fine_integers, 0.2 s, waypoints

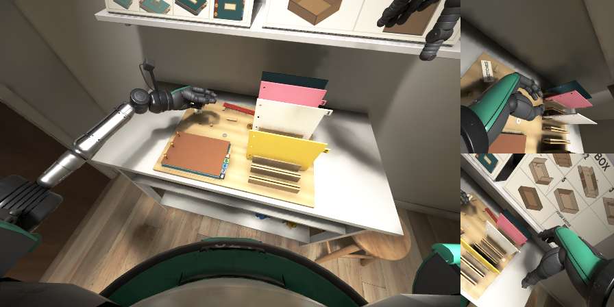R 413 -268 413, 0 0 -100, 100 0 0, 96, tips 15 -12 123, 21 106 124, 4 106 125, -13 107 122, -28 104 102. L 570 76 156, -8 -98 -19, -94 2 33, 16, tips 15 -32 125, 23 -62 125, 6 -62 125, -10 -40 66, -21 -39 60. Base. Head 1 52. Camera 103 2 525, 55 1 -83, 2 -100 0
41275,-26830,41252,-22215,-22207,36,9600,1496,-1204,12306,2111,10565,12424,396,10633,12532,-1254,10668,12163,-2814,10436,10223,56998,7562,15590,14525,-11184,8255,1567,1476,-3151,12450,2345,-6230,12520,638,-6206,12510,-980,-4011,6612,-2143,-3864,6007,0,0,0,242,9153

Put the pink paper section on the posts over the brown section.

41260,-26838,41251,-22209,-22205,30,9600,1492,-1200,12307,2112,10562,12425,393,10631,12533,-1256,10666,12164,-2816,10434,10224,58784,2334,15435,13457,-11990,9268,1575,1479,-3160,12451,2350,-6299,12510,643,-6260,12508,-986,-4012,6594,-2121,-3858,6008,-12,1,3,252,9137
